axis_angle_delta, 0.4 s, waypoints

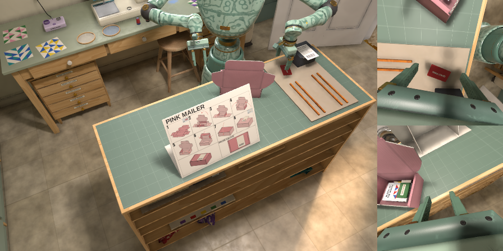R 481 -71 131, 61 27 -74, 40 -91 -1, 45. L 337 353 102, 0 -4 -100, -86 -50 2, 102. Base. Camera 1644 224 1220, -56 -18 -81, -26 96 -4

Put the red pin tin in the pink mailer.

right position: -0.1 -0.1 0.0; rotation: -0.76 0.28 -0.58 0.1
left position: -2.8 3.6 -0.4; rotation: 0.22 -0.01 -0.98 10.8
base: 0.0 0.0 0.0
